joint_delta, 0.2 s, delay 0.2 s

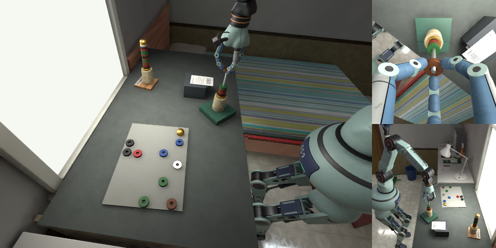R joints 22 13 105 4 54 46, 415 -165 238, 0 0 -100, 34 -94 0, 25, tips 0 -20 146, 17 10 146, -18 11 145. Torso joints 263. Base. Camera 445 460 573, 12 -66 -74, -97 -24 5

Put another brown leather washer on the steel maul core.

R497541530504428497485t500512495i487490493m513491493 B500500500
